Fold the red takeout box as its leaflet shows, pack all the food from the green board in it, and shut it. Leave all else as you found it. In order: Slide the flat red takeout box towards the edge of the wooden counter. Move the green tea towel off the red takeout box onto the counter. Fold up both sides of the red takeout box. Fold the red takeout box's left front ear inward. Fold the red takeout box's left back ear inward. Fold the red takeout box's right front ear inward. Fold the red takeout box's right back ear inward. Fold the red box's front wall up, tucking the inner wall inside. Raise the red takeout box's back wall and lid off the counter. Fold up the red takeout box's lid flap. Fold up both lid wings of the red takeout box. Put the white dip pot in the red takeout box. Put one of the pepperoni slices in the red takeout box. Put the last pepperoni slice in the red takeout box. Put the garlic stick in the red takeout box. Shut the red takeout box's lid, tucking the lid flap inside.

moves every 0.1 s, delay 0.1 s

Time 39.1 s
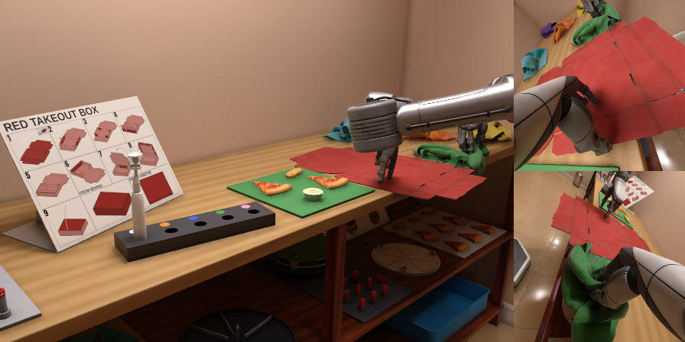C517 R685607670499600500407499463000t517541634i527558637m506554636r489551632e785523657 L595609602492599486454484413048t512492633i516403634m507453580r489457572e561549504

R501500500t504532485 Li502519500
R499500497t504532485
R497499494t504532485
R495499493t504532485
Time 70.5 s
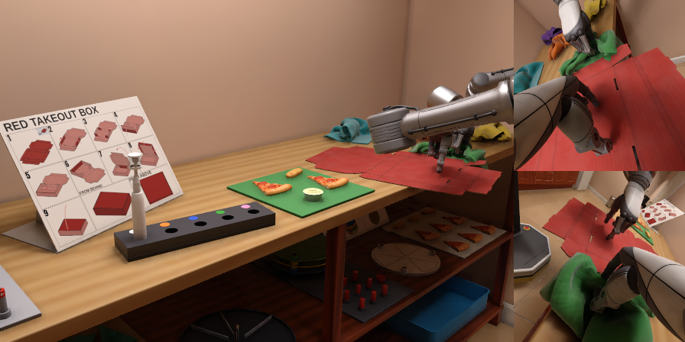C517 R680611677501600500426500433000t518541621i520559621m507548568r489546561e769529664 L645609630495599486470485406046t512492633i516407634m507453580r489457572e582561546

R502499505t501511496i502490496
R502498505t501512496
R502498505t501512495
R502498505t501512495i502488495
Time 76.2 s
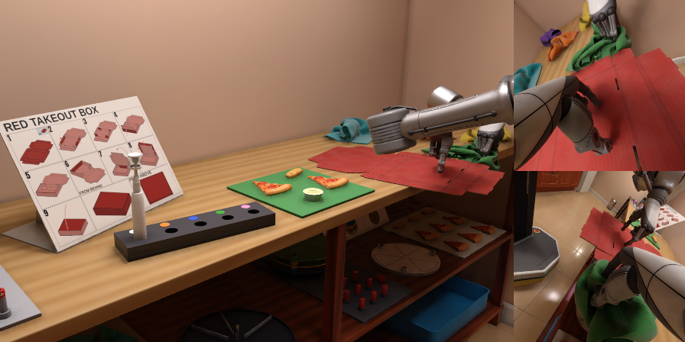C517 R702613669499600500426499433000t519548620i518565625m507548568r489546560e788522656 L646609629496599486469486406046t512492633i518406634m507453580r489457572e582562546

R497501500500499499500t501517490 Li497504501
Rt501518490i506471482
Rt501518490 Li497504501
Rt501518490
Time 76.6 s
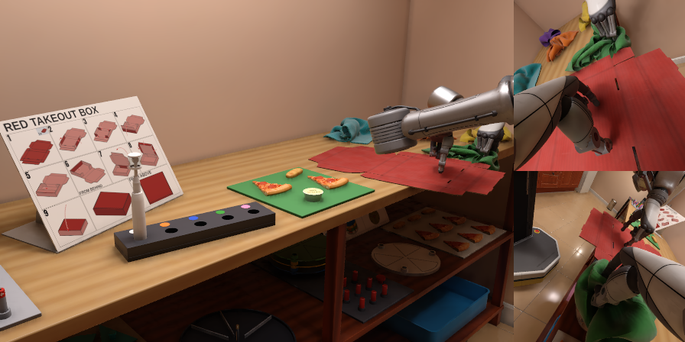C517 R702613669499600500426499433000t519548620i518564626m507548568r489546560e788523656 L647609629496599486468485406046t512492633i517407634m507453580r489457572e582562546

Rt501518490
Rt501518490 Li497503502
Rt501518490
Rt501518490
R502501501t501518490 Li496503501
Rt501518490
R499497500501500499500t502520489i507469480 Li496502500
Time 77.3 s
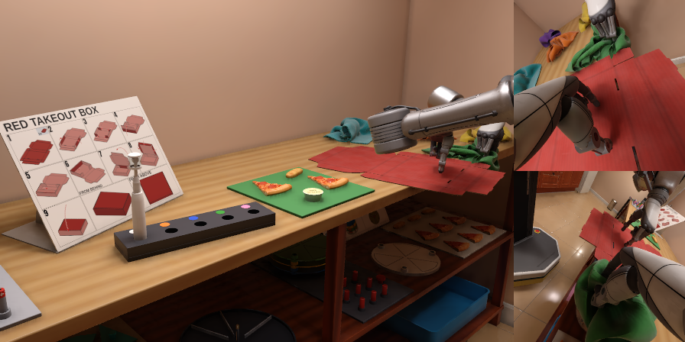C517 R702613669499600500426499433000t519548620i518564626m507548568r489546560e787523656 L647609629496599486468486406045t512492633i516407635m507453580r489457572e582562546

R494488498501502498500t502521488i507468479
R490481496500503498500t502521488
R488479494500503498500t502521488 Li497501500
R487479494t502522488
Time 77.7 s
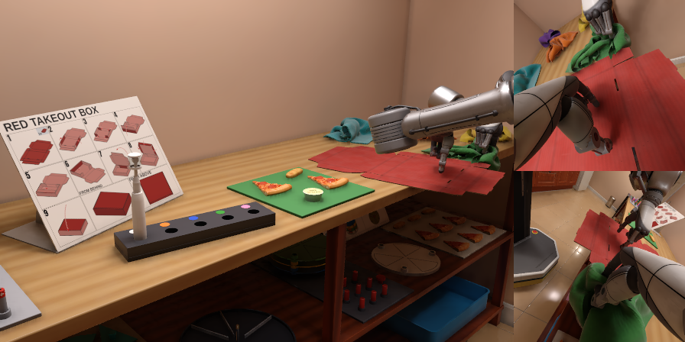C517 R699607667501600501424501436000t519547620i518563625m507548568r489546560e787520656 L647609629496599486468485406045t512492633i516408635m507453580r489457572e582562546

R487479493t502522488
R486480492t502522488
R486481491t502522488 Li497501501
R485482490t502522488
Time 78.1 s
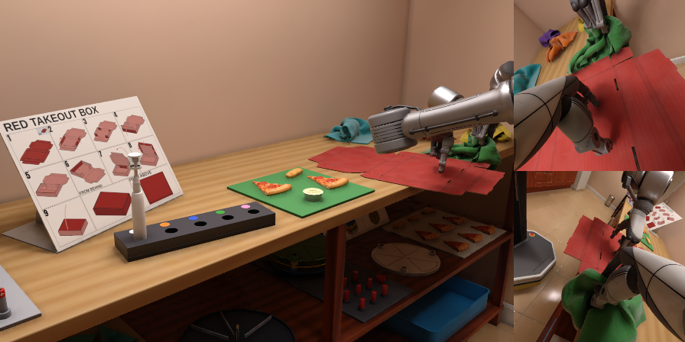C517 R693598664501600501423502436000t519547620i518563625m507548568r489546560e786518656 L647609629496599486468485406045t512492633i516407634m507453580r489457572e582562546

R484483489t502522488 Li497500501
R483485488t502522488 Li497500500
R483487486t502522488e491497504
R483488485t502522488e490495504
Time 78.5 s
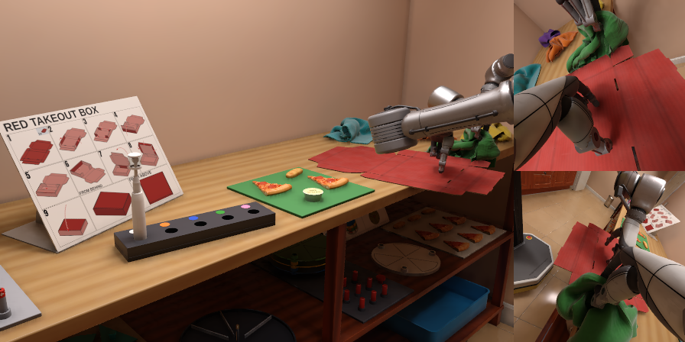C517 R686592659502600501423502436000t519547621i519562626m507548568r489546560e783516658 L647609629496599486468485406046t512492633i516407634m507453580r489457572e582562546

R482489484t502522488
R481491483t502523487 Li497499501
R481493483t502523487
R486495486t503523487
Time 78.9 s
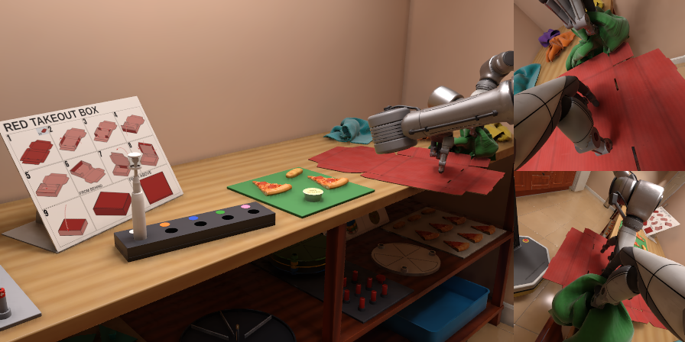C517 R679589652502600501423502436000t519547621i519562626m507548568r489546560e778516660 L647609629496599486468485406046t512492633i516407634m507453580r489457572e582562546

R492497493t503523487
Rt503523487
Rt503523487
Rt503523487
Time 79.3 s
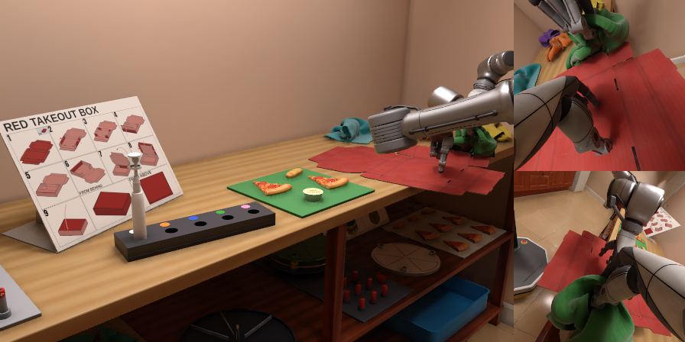C517 R677588651501600501423502436000t519547621i519562626m507548568r489546560e777516660 L647609629496599486468485406046t512492633i516407634m507453580r489457572e582562546

Rt503523487
Rt503523487 Li498498502
Rt503523487 L494518495
Rt503523487 L494519495
Rt503523487 L494521495
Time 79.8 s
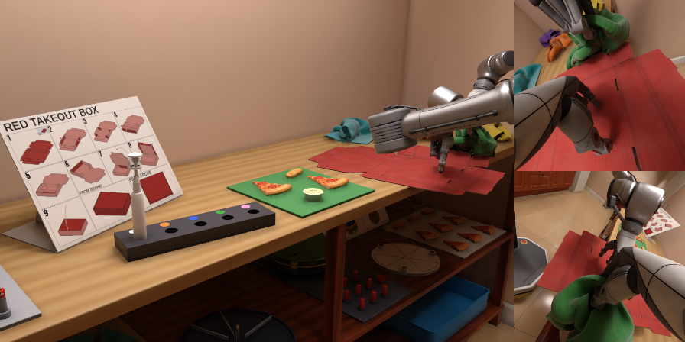C517 R677588651501600501423502436000t519546621i519562626m507548568r489546560e777516660 L647609629496599486468486406045t512492633i516407635m507453580r489457572e582562546

Rt503523487 Li497498500
Rt503523487 Li497497500
Rt503523487
Rt503523488 Li497497500
R499498500t503523488 Li497496500
R499496500t503523487 L494521495
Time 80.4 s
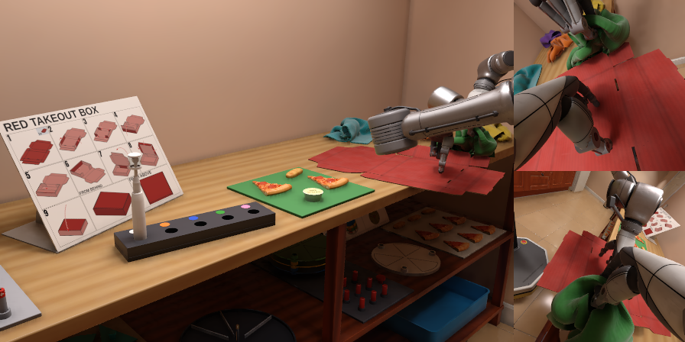C517 R677588650501600501423501436000t519546621i519562626m507548568r489546560e777516660 L647609629496599487468486406045t512492633i516407635m507453580r489457572e582562546

R498494500t503523487
R498493499t503523487
R498493499t503523487
R499493500t503523487
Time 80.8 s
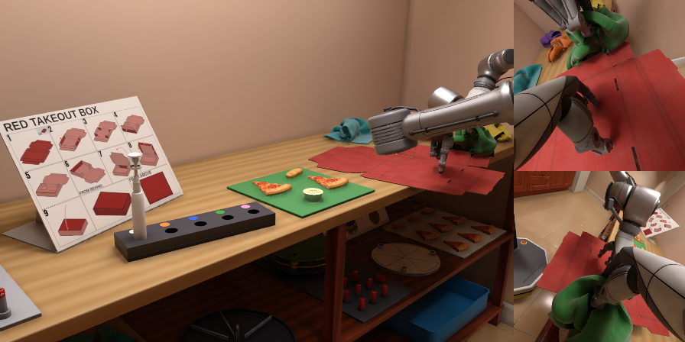C517 R677586650501600501423501436000t519546621i519562626m507548568r489546560e777515660 L647609629496599487468486406045t512492633i516407634m507453580r489457572e582562546

R499493500t503523487 Li497495501
R499493500t503523487
R498493499t503523487
R498493500t503523487 Li497495500
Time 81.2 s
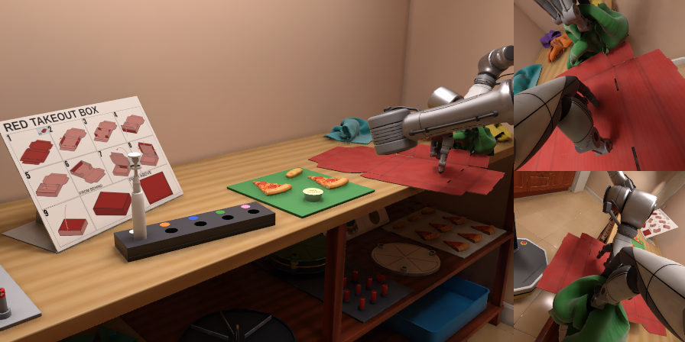C517 R677584651501600501423501436000t519546621i519562626m507548568r489546560e778514660 L647609629496599487468487406045t512492633i516407635m507453580r489457572e582562546

R498493500t503523487
R498493500t503523487 Li497494500
R498492499t503523487
R499492499t503523487
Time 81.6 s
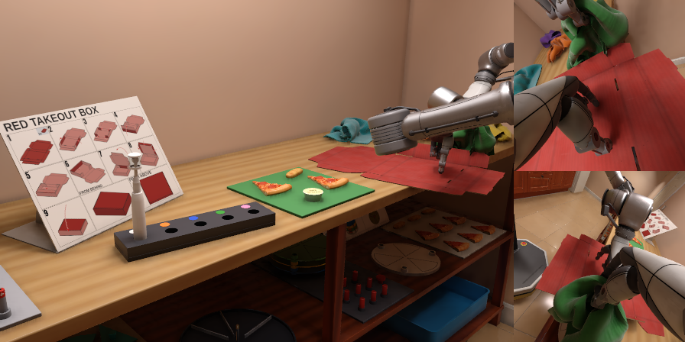C517 R677581651501600501423501436000t519546621i519562626m507548568r489546560e778514660 L647609629496599487468486406046t512492633i516407634m507453580r489457572e582562546

R499492500t503523487
R498492500t503523487
R498491500t503524487i507470478 Li497494501
R498491499t503524487
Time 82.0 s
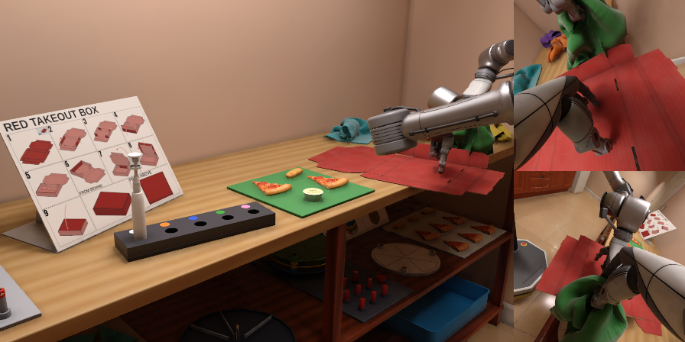C517 R677579651501600501424501436000t519546621i519562626m507548568r489546560e778513659 L647609629496599487468486406045t512492633i516407634m507453580r489457572e582562546

R499490499t503524486i507469477 Li497493501
R499489499t503525485
R498489500t503525485 L494521495
R498488500t503525486i507469477 Li497492500
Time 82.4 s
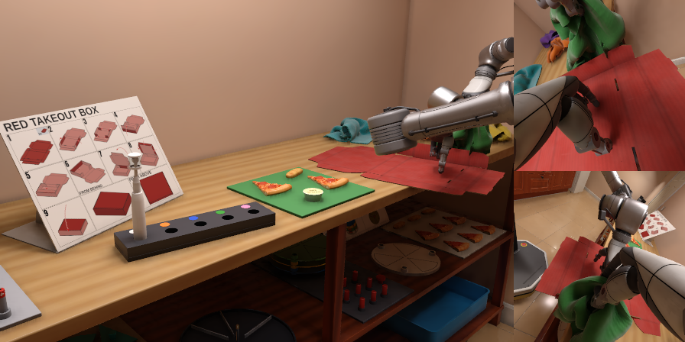C517 R677577651501600501423501436000t519546622i519561627m507548568r489546560e778512659 L647609629496599487468487406045t512492633i516408635m507453580r489457572e581562545

R498487499t503526485
R499487499t503526485i507468476
R499487499t503527484 Li497492500
R499487500t503527484 Li497492500
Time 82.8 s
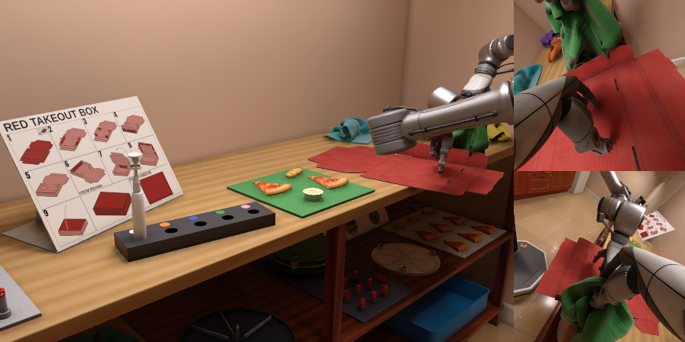C517 R677574651501600501423501436000t519546622i519561627m507548568r489546560e779511659 L646609629496599487468487406046t512492633i516407634m507453580r489457572e581562545

R498490500t503527484
R499492500t503527485
R499494500t503527485
Rt503527485
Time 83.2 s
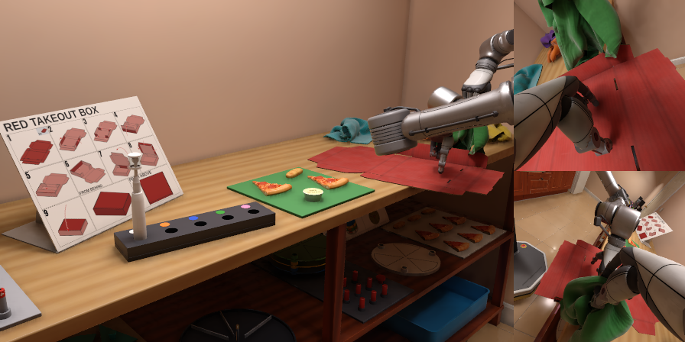C517 R677572651501600501423501436000t519546622i519561627m507548568r489546560e779510659 L646609629496599487468487406046t512492633i516406634m507453580r489457572e582562545

Rt503527484
Rt503527484 Li498492501
Rt503527484
Rt503527484 Li498492500
Rt503527484
